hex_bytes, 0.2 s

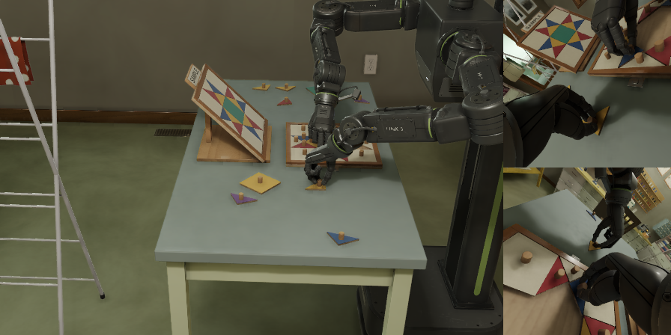R 202 767 1507, 0 100 0, -27 0 -96, 6, tips 13 31 105, 20 51 105, 5 48 105, -8 34 53, -18 33 48. L 173 775 1348, 0 100 0, 83 0 -56, 8, tips 12 -28 105, 20 -48 106, 5 -49 105, -8 -33 55, -17 -33 50. Base. Camera 797, 0 48 88, 100 0 0

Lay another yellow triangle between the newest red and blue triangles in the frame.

7F6816806800800800F72800800800800800800800800800800800800800800800800800800800800800FFF8017F180180182F802800829802800800800800800800800800800
